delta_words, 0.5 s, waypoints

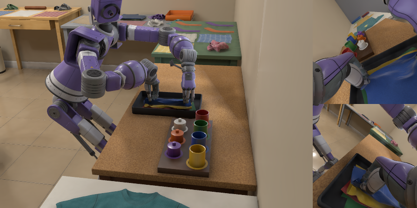R -45 686 1477, 0 100 0, 19 0 98, 0, tips 15 33 123, 20 45 124, 3 45 124, -12 47 122. L 127 687 1436, 0 100 0, 1 0 100, 0, tips 16 -36 125, 21 -49 125, 7 -47 125, -13 -47 122. Base. Camera 1541, -1 44 90, 100 2 0

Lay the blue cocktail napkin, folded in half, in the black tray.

R left 2 down 8 near 8t504527489i498485492m502494496r500500500 L left 2 down 8 near 8 tipaway 0 open 1t503467485i498519491m498509495r500499500 B500500500
